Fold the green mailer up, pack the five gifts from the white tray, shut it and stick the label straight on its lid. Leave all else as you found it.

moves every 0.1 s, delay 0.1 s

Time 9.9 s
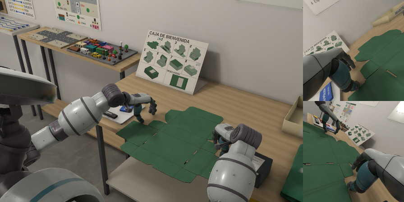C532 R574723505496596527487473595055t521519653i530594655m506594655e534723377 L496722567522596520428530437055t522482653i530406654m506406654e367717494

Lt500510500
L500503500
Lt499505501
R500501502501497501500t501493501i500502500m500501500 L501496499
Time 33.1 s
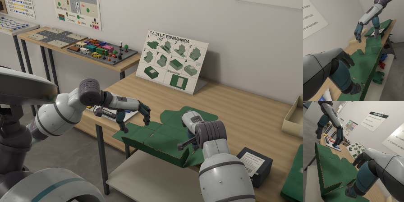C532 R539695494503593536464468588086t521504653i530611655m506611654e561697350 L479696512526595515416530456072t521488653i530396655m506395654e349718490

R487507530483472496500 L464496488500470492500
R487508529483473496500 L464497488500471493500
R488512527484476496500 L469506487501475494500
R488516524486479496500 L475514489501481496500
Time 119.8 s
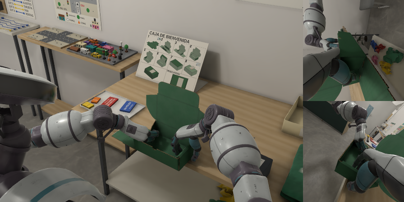C532 R538722493500600500420500560056t522521653i530597654m505597654e568673370 L500722530550556566420500560000t521450652i530431654m505434653e345711495

Rt500503500i500498500
Rt500506500i500496500m500498500
hold
Rt500504500i500496500m500498500
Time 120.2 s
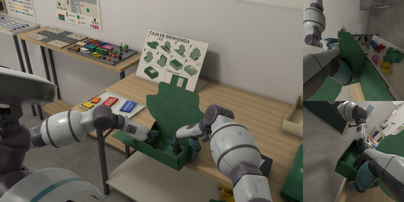C532 R538722493500600500420500560050t522526653i530596654m505596654e568673370 L500722530550556566420500560000t521450652i530431654m505434653e345711495

Rt500503500i500495500m500497500
Rt500503500
Ri500495500m500497500
hold
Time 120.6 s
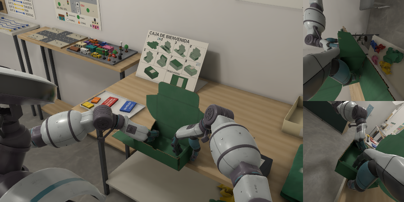C532 R538722493500600500420500560045t522528653i530594655m505594654e568673370 L500722530550556566420500560000t521450652i530431654m505434654e345711495

hold
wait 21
Lt503481493i499517492m501505498
hold
hold
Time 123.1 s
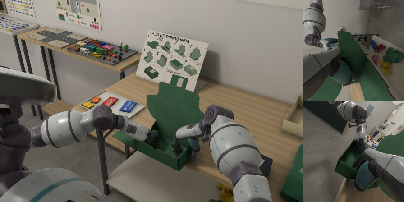C532 R538722493500600500420500560044t522529653i530594655m505594654e568673370 L500722530550557566420500560000t520450652i529432654m505434654e345711495

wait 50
Lt503482494m501506497
hold
hold
hold
hold
hold
hold
hold
hold
hold
hold
hold
hold
hold
hold
hold
hold
hold
hold
hold
hold
hold
hold
hold
hold
hold
hold
hold
hold
hold
hold
hold
hold
hold
hold
hold
hold
Lt503481493i501516493
hold
hold
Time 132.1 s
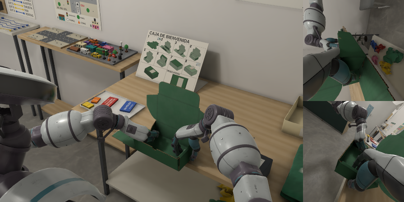C532 R538722493500600500420500560044t522529653i530593655m505593654e568673370 L500722530550556566420500560000t521450652i531432654m506434654e345711495

Li499515494
Rt500503499i500495499m500497499
hold
hold
Ri500496500m500498500
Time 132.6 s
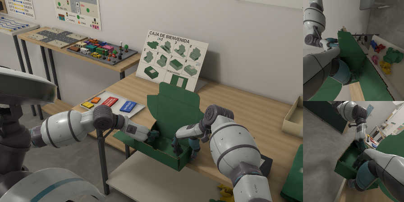C532 R538722493500600500420500560039t522532652i530592654m505592654e568673370 L501722530550557566420500560000t521450652i530432654m506434654e345711495

hold
hold
Rt500501500i500496499m500498500
hold
Ri500496499
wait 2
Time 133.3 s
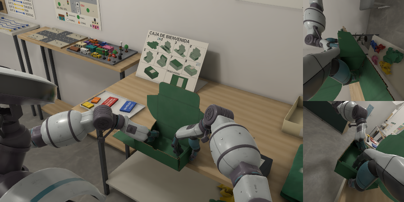C532 R538722493500600500420500560038t522532652i530591654m506591654e568673370 L501722530550557566420500560000t521450652i530432654m506434654e345711495

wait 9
R502499500
hold
hold
Rm500498500
hold
hold
R501499500i500496500
hold
Rt500501500
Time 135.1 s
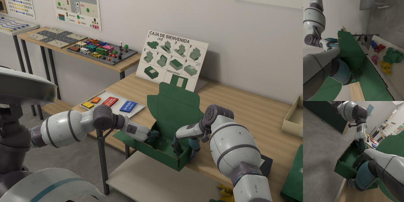C532 R538721493500600500420500560036t522533652i530590654m506590654e568673369 L501722530550557566420500560000t521450652i530432654m506434654e345711495

Rt500502500i500496499m500498499
hold
Ri500495499
Rm500498500
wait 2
R501499501 Lt504481493
Rt499502500
hold
R502499500t500504500i499495500m500498500
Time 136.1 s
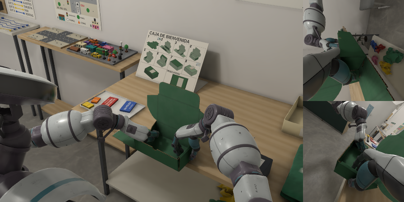C532 R538721493500600500420500560035t522533653i530589654m506589654e568673370 L501722530550557566420500560000t521450652i530432654m506434654e345711495

Rt500505499m500497499
Rt500506498i499493499m500496499
Rt500507498i500492498m500495499
Rt500508498i500492498
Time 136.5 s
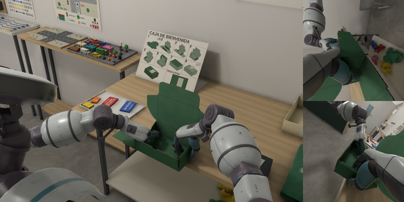C532 R538721493500600500420500560032t522535652i530587654m505587654e568673369 L501722530550557566420500560000t521450652i530432654m506434654e345711495

Ri500492498
Rt500509498
R500500501t500510498i500492499
R500502501t500511498i500491499m500496499
R500504501t500512497
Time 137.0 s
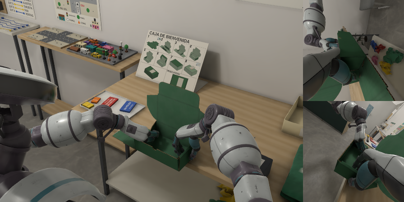C532 R538721493500600500420500560030t522536652i530586654m505586654e568673369 L501722530550557566420500560000t521450652i530432654m506434654e345711495

R500505501t500514497i500490498m501495499
R500506501t501515496i500489497m501495499
R500507501t501516496
R500508501t501516495i499489497
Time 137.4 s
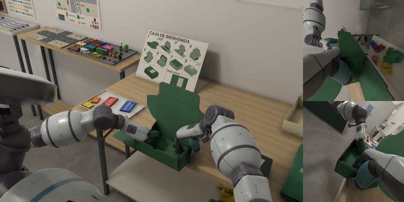C532 R538722493500600500420500560027t522537652i530584654m506584654e568673369 L501722530550557566420500560000t521450652i530432654m506434654e345711495

R500508501t501517495i499489497m500495498
hold
R499508501t501519495i500488497
hold
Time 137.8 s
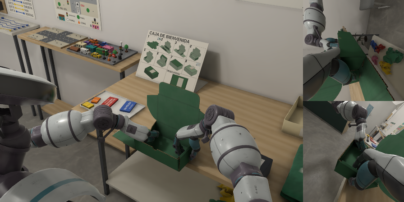C532 R538722493501600500420500560026t522537652i530584654m506584654e568673369 L501722530550557566420500560000t521450652i530432654m506434654e345711495

Rt501520494i500487497m500494499
R500506501501500502500t501521494i500486497
R500504501503500504500t502522493
R501503500503500506500
R500502500503499506500
R499500501504499506500i499485495m500494497
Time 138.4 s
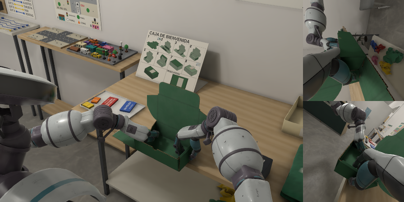C532 R539722492495600504421494560025t522539652i530584655m506584655e568676367 L501722530550557566420500560000t521450652i530432654m506434654e345711495

R499499501504500505500
R499499501
hold
hold
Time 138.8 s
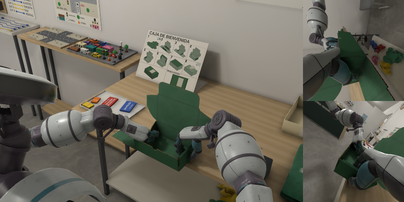C532 R539721492490599508421487560023t522538652i530582654m506582653e567677365 L500722530550557566420500560000t521450652i530432654m506434654e345711495

hold
R499501501499500499500
R499501501497500496500
R498501502496499495500e501491508
